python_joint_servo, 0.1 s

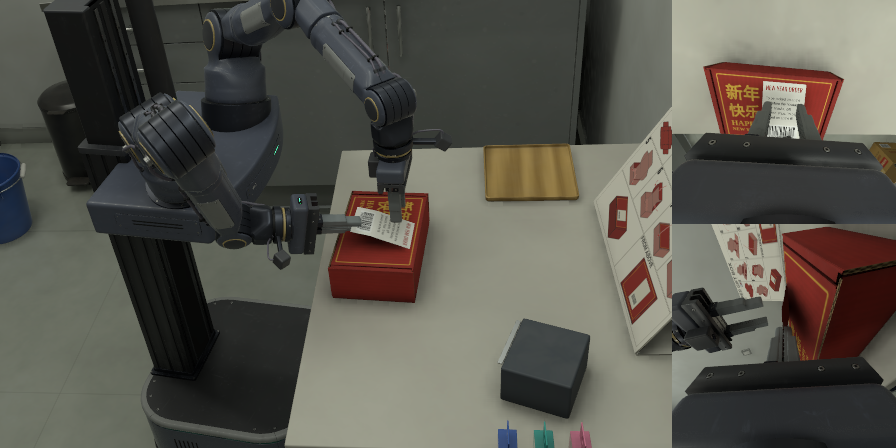R joints 44 49 5 138 123 72 -113, 429 -212 931, 89 40 -20, -21 -1 -98, 0. L joints -44 75 -7 44 -8 75 48, 510 -194 960, 0 0 -100, 7 -100 0, 35. Torso joints 556. Base. Camera 817 -1382 1885, -27 74 -61, 96 26 -10
right.servo_j([0.766, 0.859, 0.083, 2.409, 2.147, 1.252, -1.977])
right.gripper.move(0.000)
left.servo_j([-0.771, 1.305, -0.128, 0.774, -0.142, 1.305, 0.843])
left.gripper.move(0.035)
torso.move(0.556)
base.move(0.000, 0.000, 0.000)

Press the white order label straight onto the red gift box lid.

right.servo_j([0.786, 0.919, 0.059, 2.392, 2.117, 1.282, -2.010])
left.servo_j([-0.768, 1.319, -0.128, 0.791, -0.143, 1.273, 0.845])
